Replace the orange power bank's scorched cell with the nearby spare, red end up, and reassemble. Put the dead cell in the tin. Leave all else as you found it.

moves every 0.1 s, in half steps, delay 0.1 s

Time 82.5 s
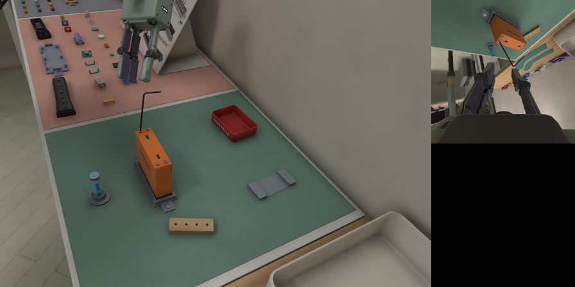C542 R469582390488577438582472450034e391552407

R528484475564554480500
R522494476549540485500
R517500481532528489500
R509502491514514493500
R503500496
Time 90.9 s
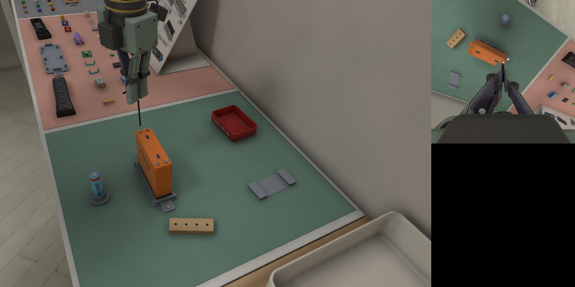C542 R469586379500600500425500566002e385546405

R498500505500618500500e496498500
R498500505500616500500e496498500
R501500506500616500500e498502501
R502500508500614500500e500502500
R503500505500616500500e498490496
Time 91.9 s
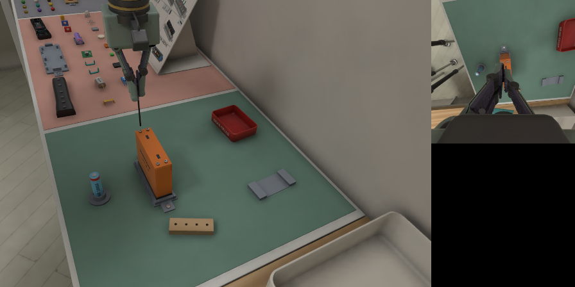C542 R470586382500600500597500525002e386546405

R505500497500618500500e506498499
R505500497500616500500e507504501
R505500496500616500500e504496498
R505500496500608500500e504498500
R501500497500566500500
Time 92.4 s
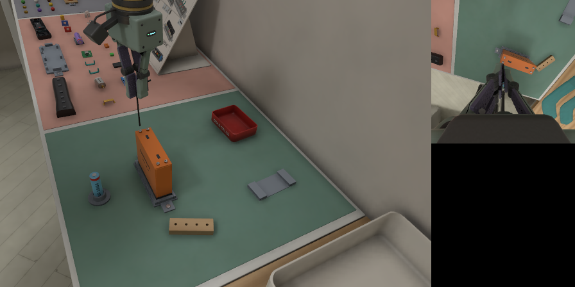C542 R472586381500600500567500425002e387546405

R500500500500526500500
R500500500
hold
hold
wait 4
R500504500501500497500
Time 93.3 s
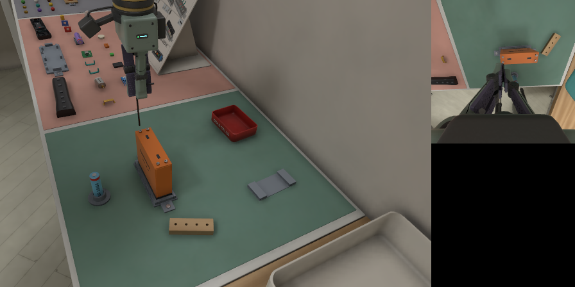C542 R472586381500600500541500409002e388547406

R497506499
R497506499
R500506500
R500508500
R500508500502500499500
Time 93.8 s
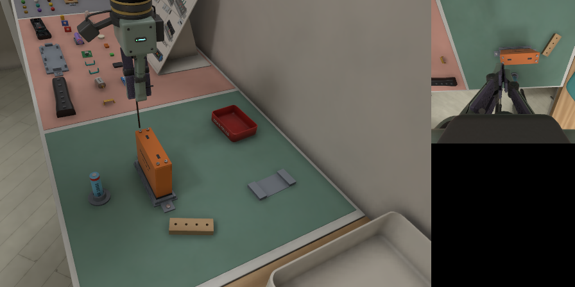C542 R472587381501600500541500409002e387547406

R500508500
R500508500
R500508500
R500508500
R500506500
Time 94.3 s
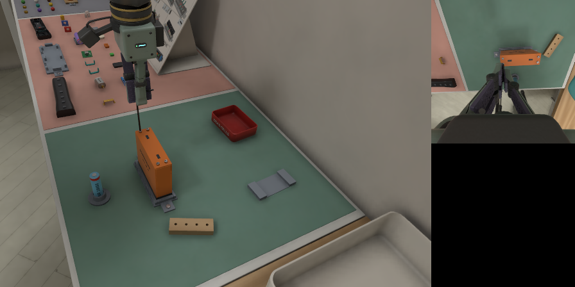C542 R472589381501600501541501409002e387548406

hold
hold
R500502500500488500500
R499502503500470500500
R499502503500436500500
R497502504500404500500
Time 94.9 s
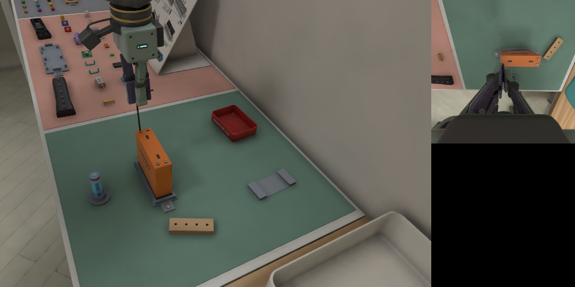C542 R471590381501600501550500414002e386548406

R497502504500388500500e490454483
R497502504500382500500
R496502502500384500500e495484494
R496502500500386500500e497498499
R496502500500384500500e498502501
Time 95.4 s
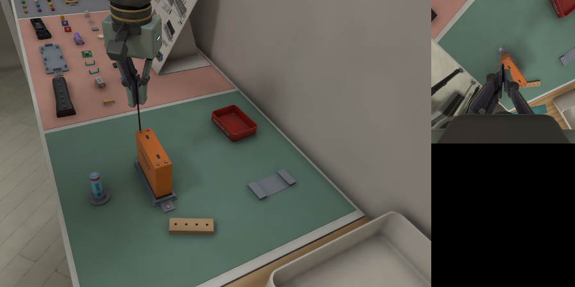C542 R471590381500600502600501495002e384539403

R495502498500384500500e496498500
R496502497500382500500e496502502
R496502497500382500500e499506503
R498502496500384500500e498502501
R500502496500386500500e497500499
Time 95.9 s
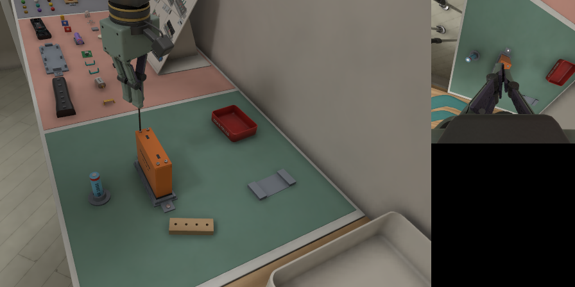C542 R469590381498600500551501586002e383539403

R500502496500386500500e496496497
R502502495500386500500e499506503
R502502495500384500500e498502501
R503502496502382499500e499506503
R503502496502384499500e499506503
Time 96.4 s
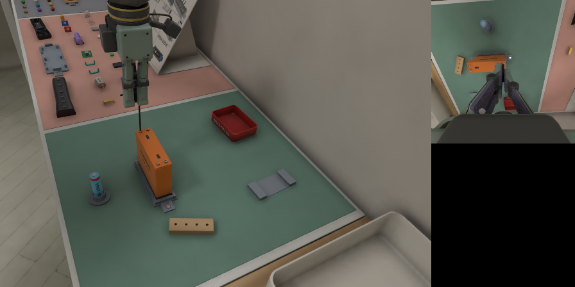C542 R469590380498600498449501586002e383539403

R505502497500382500500e501504502
R506502499500384500500e502506504
R506502499500386500500e500500500
R504502500500384500500e501504502
R505502502500382500500e498492496
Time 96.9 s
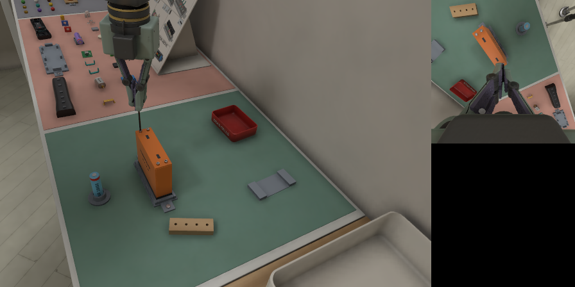C542 R470589379500600498400500497002e383540403

R505502502500384500500e495476489
R504502503500394500500e497488495
R502502504500432500500
R501502502500474500500e502506504
hold
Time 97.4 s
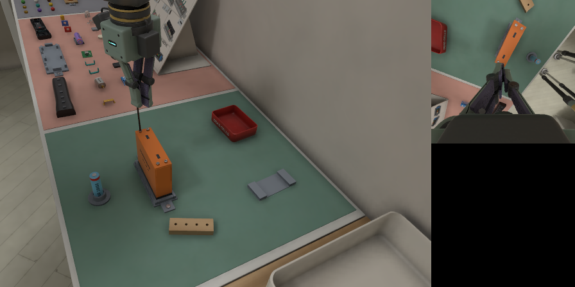C542 R471589379502600499443500418002e383537402

hold
R500496500500516500500
R500490500500534500500
R499486498501568502500
R497486495504600503500
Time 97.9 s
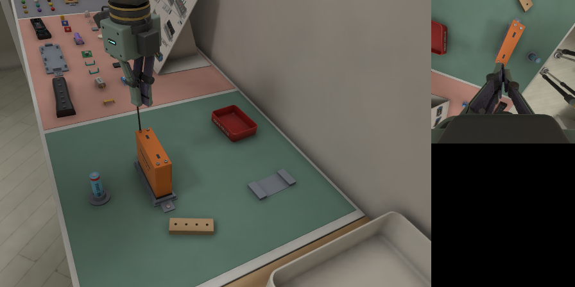C542 R471589379502600499436501423002e383539403

R497490495504612503500
R495490498503616501500
R494494501500616500500e503518505
R494498501500616500500e496506502
R495500503500614500500e496500500
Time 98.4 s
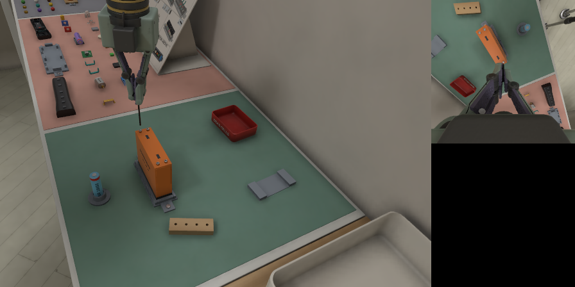C542 R470586379500600500401500514002e386546405

R495500504502618499500e496504502
R495500504500618500500e496502500
R497500504500616500500e495496498
R498500505500616500500e496500500
R499500507500618500500e496498500
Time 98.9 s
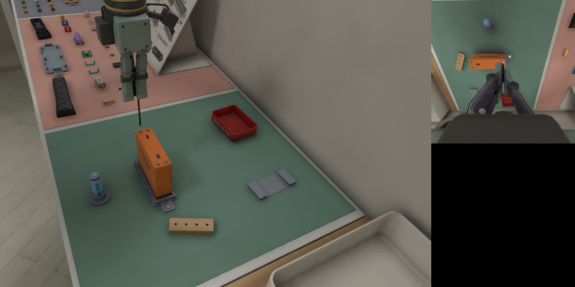C542 R469586380500600500464500593002e385546405

R502502508500616500500e501506502
R503500505500616500500e499494498
R504500505500618500500
R504500505502616499500e502498499
R504502505500618500500e503504501
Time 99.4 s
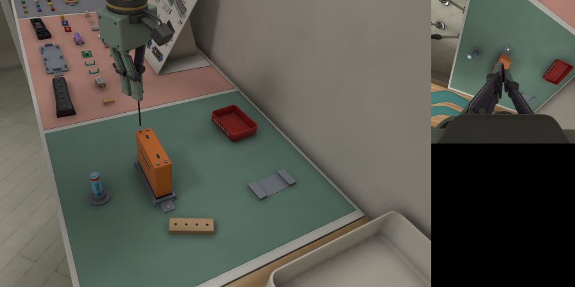C542 R469586381500600500566500575002e385546405

R504498503500616500500e502496499
R506500499500616500500e507502501
R506500499500616500500e505492497
R507500497500618500500e509502500
R505500497500618500500e506498499
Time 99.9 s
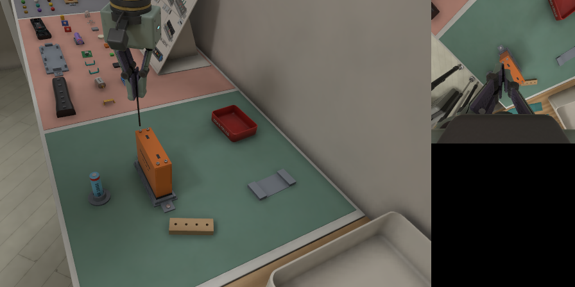C542 R471586382500600500597500477002e386546405

R505500496500618500500e507504501
R503500496500608500500e501492497
R501500497500568500500e498488496
R500500500500526500500
R500500500
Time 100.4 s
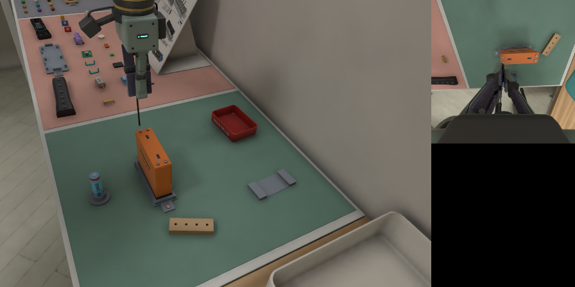C542 R472586381500600500539500408002e387545405

R500500500500500500500
hold
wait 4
R502506499
R502512499503500501500
R502516499
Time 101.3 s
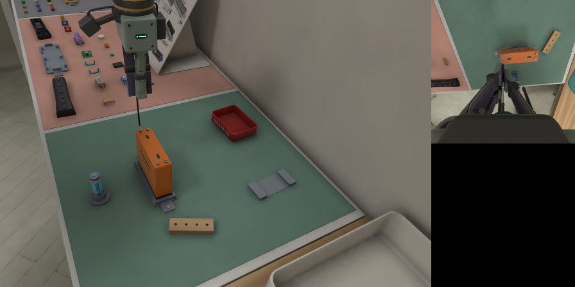C542 R472586381500600500537500407002e387545405

R500514500
R500512500
R500510500
hold
hold
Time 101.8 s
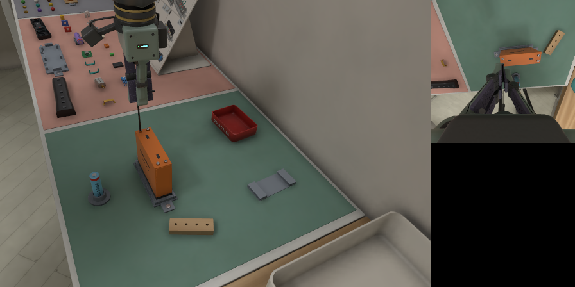C542 R472590381499600501537501407002e388546405

R501502502500488500500
R499502503500470500500
R497502504500436500500
R498502505500402500500e487462486
R496502506500386500500
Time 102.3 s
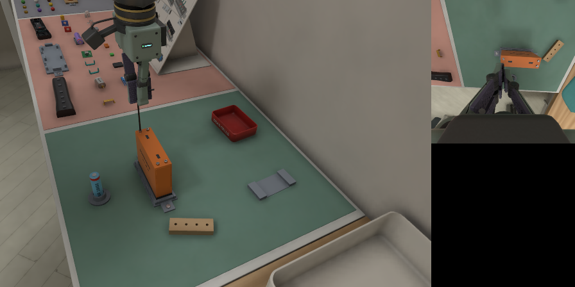C542 R472590381499600501558501419002e387544405

R495502504500384500500e488484494
R495502503500382500500e490494498
R495502503500384500500e492504502
R494502501500384500500e490508503
R493502499500384500500e489504501
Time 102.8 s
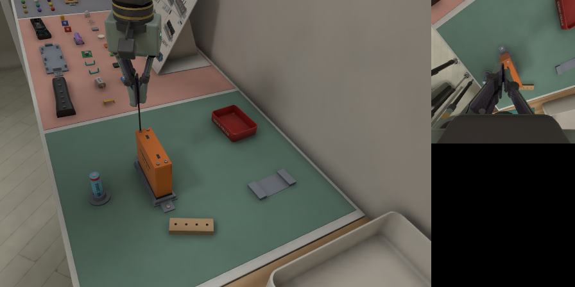C542 R470589382499600499599501513002e384539403

R494502496500384500500e488498499
R496502495500384500500e490496498
R497502495500382500500e495506503
R497502495500384500500e494500501
R499502494502382499500e496504502
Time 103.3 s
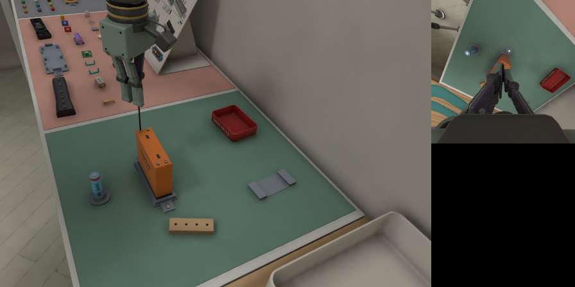C542 R469589381500600498535502593002e382539403

R501502493502382499500e498502501
R501502493500382500500e500502500
R504502494500382500500e503502501
R505502496500384500500e504500500
R506502495500384500500e508506503
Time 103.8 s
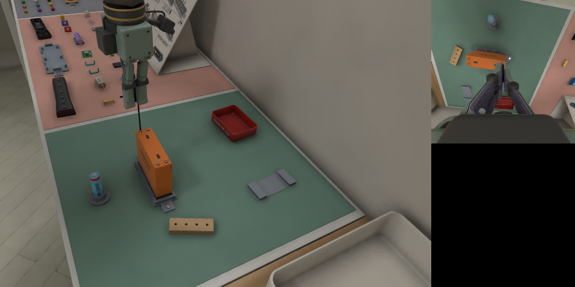C542 R469589379501600499433501574002e382539403

R507502497500382500500e506496499
R508502498500382500500e506498499
R507502501500382500500e507500501
R507502501502382499500e507500501
R506502504500382500500
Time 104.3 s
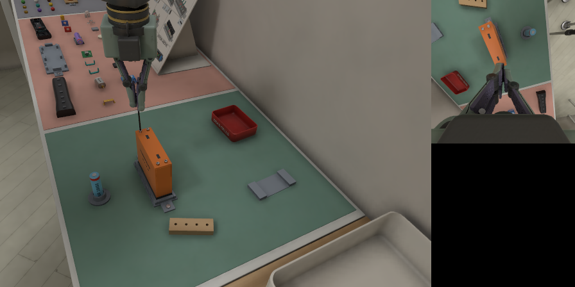C542 R471589379501600500403501477002e384539403

R504502505500392500500
R504502503500430500500
R501502502503474501500
hold
R500502500500500500500
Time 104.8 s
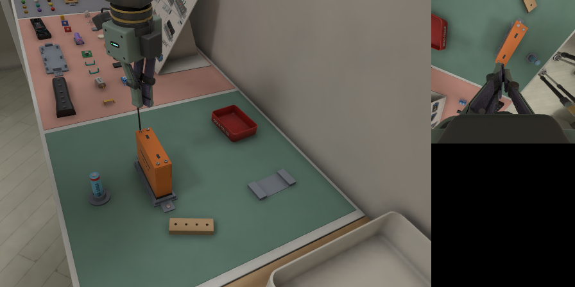C542 R472589379501600501445501416002e384533400

R500502500500502500500
R500496500500514500500e503512505
R500490500500534500500
R497486499500568500500
R495486498499600503500
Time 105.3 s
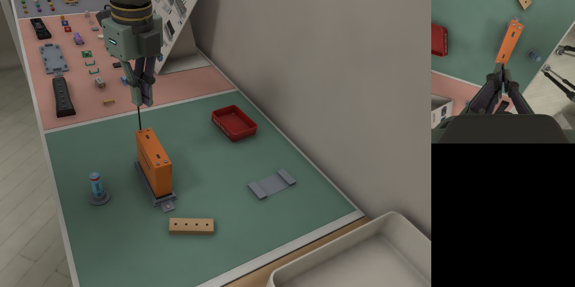C542 R472588379501600501432501427002e384535401

R495488498499614503500
R496490500501616502500e513546518
R494494501502614499500e509540514
R493500499500616500500e500516504
R494500501500616500500e499510503
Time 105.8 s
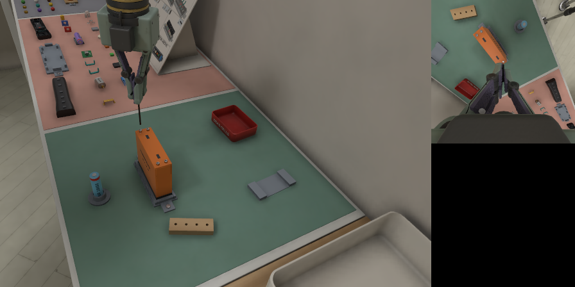C542 R470586379500600500403500524002e386545405

R497500504500616500500e496504502
R498500505500618500500e495494498
R496500506500618500500e493496499
R498500505500618500500e496504502
R499500507500614500500e498504501
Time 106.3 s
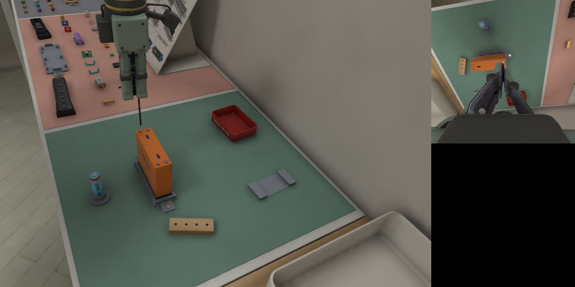C542 R469586380500600500475500597002e385546405

R501500506500618500500e495494498
R503500505500616500500e501504502
R503500505502616499500e502498499
R504500505500616500500e503502501
R505500502500616500500e502496499
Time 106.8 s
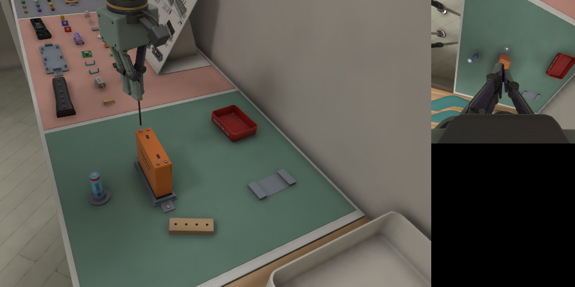C542 R469586382500600500574500568002e385546405

R507500501500618500500e507504501
R505500502500616500500e504496498
R506500499500616500500e507504501
R505500497500618500500e504494498
R505500497500618500500e507504501
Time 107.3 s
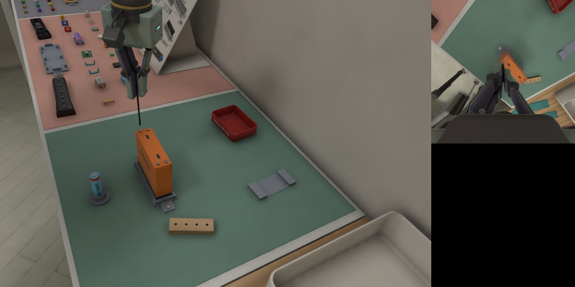C542 R471586382500600500595500467002e386546405

R505500496500620500500e504494498
R504502494500610500500
R501500497502568499500
hold
R500498500500504500500
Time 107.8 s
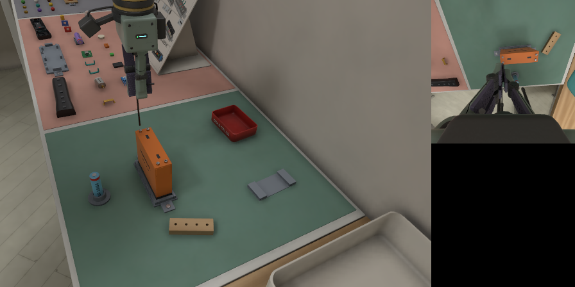C542 R472586381500600500537500407002e388547406

hold
hold
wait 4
R501506502e497496499
R501512502498500501500
R500514500
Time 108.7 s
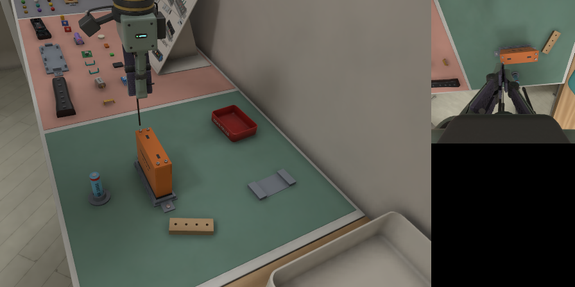C542 R472586381500600500537500407002e388547406

R500514500
R500512500
R500510500
R500506500
hold
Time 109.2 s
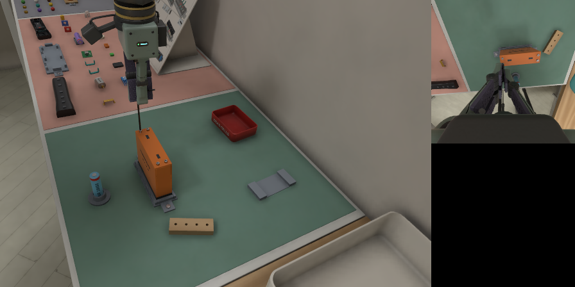C542 R472589381500600499537499407002e388549406

hold
R500502500500488500500
R499502503500470500500
R497502504500436500500
R496502506500402500500
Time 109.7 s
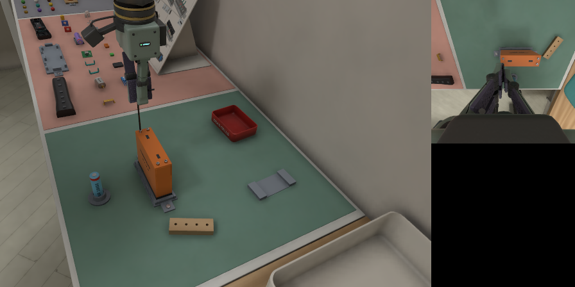C542 R472589381500600499551499414002e387548406

R495502504500386500500
R495502503500384500500
R494502501500382500500e485478492
R494502501500382500500e488492497
R493502499500384500500e491502500
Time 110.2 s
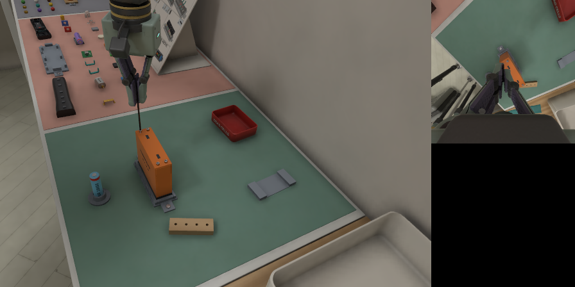C542 R470589382501600499600499503002e383540403

R494502496500386500500e490496498
R496502495500384500500e493498499
R496502495500382500500e496504502
R497502495500382500500e496498500
R499502494500384500500e501504502
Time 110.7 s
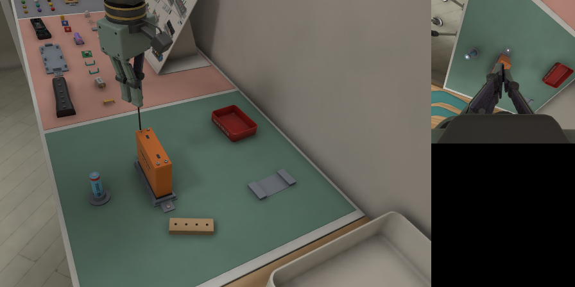C542 R469589381501600500545500589002e381539403

R501502493500382500500e500498500
R503502492500382500500e505502502
R504502494500382500500e510504502
R505502493502380499500e507500501
R506502495500384500500e507502501
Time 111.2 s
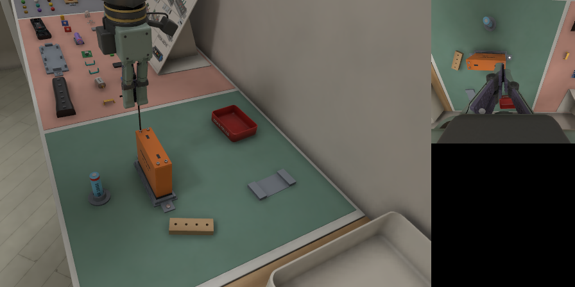C542 R469589379500600501442499581002e383539403

R507502497500384500500e506498499
R508502498500382500500e508508503
R507502501500384500500e506498499
R508502503500384500500e505502502
R506502504500382500500e503492496
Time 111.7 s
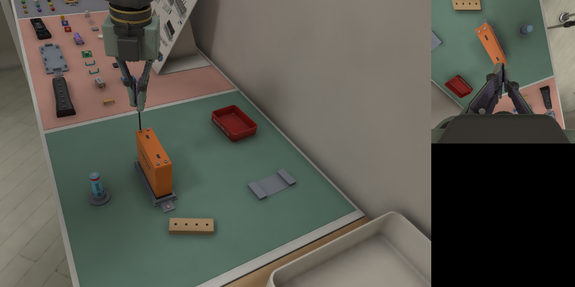C542 R471589379499600500401499486002e385539403

R506502504502384499500e497476490
R504502505502392499500e498490496
R502502504500432500500
R501502502500476500500
hold
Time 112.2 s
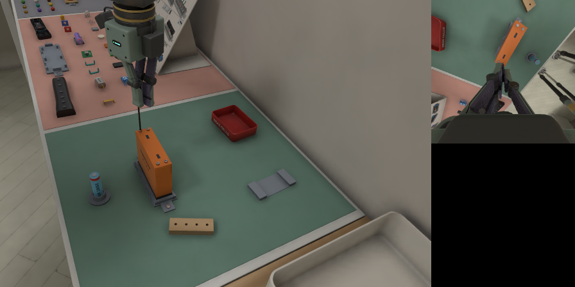C542 R472589379499600500445499417002e385536402

hold
R500496500500514500500
R500490500500534500500
R496486497500568500500e503528512
R494486496499600498500e506542517
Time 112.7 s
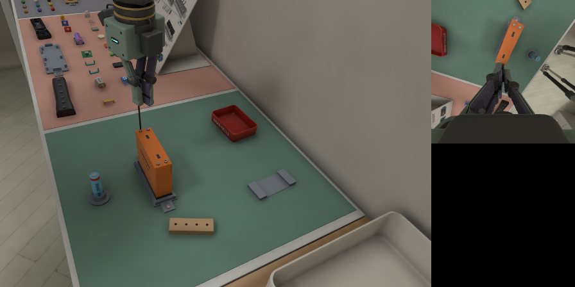C542 R472588379499600500431500427002e385537402

R494488496499614498500e508544516
R495490498500616500500
R494496501503614501500e502512504
R495498503502616499500e494500501
R495500503500618500500e491498500
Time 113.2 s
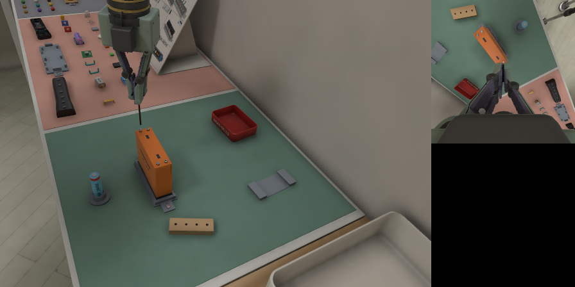C542 R470586379500600501403500523002e387546405

R495500503500616500500e494504501
R495500504500614500500e496502500
R496500506500614500500e495496498
R498500505500616500500e497498499
R501500506500618500500e496492497
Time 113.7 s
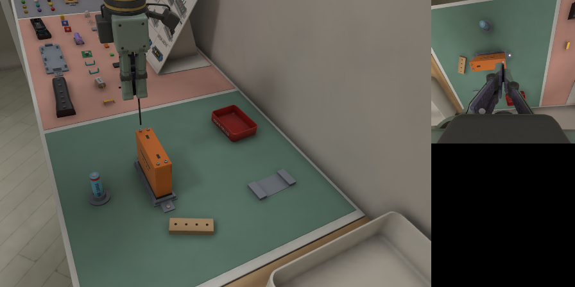C542 R469586380500600500475500597002e385546405

R501500506500616500500e501504502
R501500506500616500500e500500500
R504500505500616500500e505506502
R504500505500618500500e504496498
R506500504500618500500e504500500
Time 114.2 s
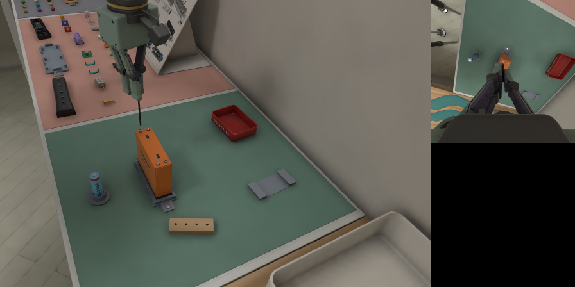C542 R470585381500600499573500568002e385546405

R506500504502618499500e504494498
R507500501502618499500e507504501
R506500499500618500500e506498499
R505500497500616500500e507504501
R505500496500618500500e504494498
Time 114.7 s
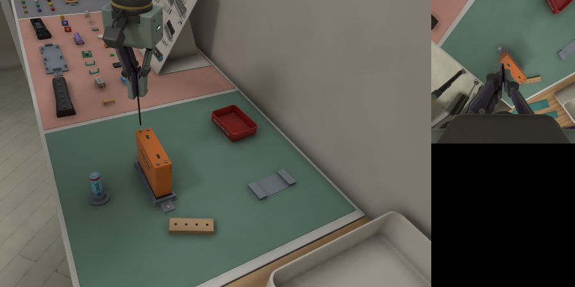C542 R471585382500600500594500466002e386546405

R505502496500616500500e507502501
R503500496500606500500e504494498
R501500497500570500500
hold
R500500500500504500500
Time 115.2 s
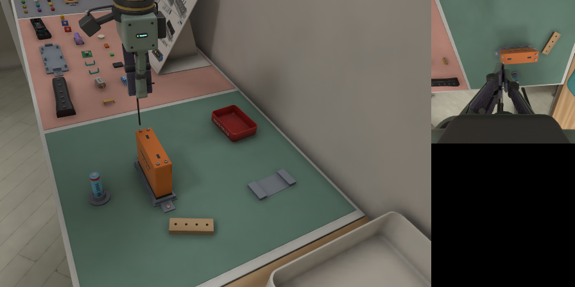C542 R472585381500600500537500407002e387545405

hold
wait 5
R501506497
R501510497503500501500
R502512499
R500514500
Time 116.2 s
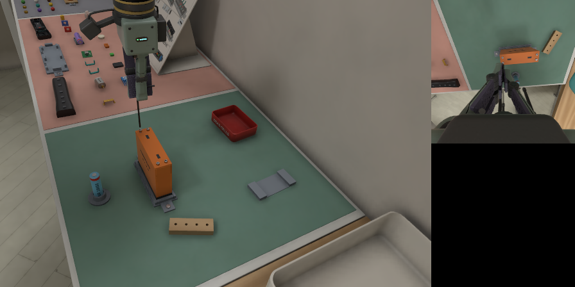C542 R472587381499600501537501407002e388546405

R500514500
R500510500
hold
R500502500
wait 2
R500502500500488500500e496492497
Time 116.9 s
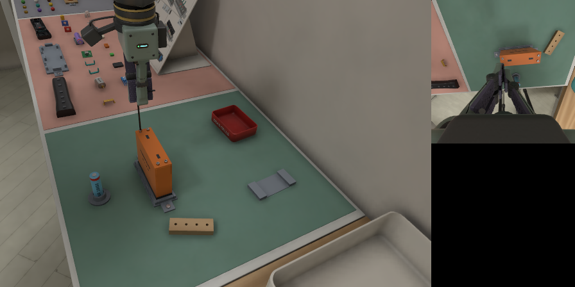C542 R472589381500600501537501407002e388547406

R499502503500470500500
R500502504500436500500
R498502505500402500500
R496502506500384500500e483456484
R495502504500384500500e487478491
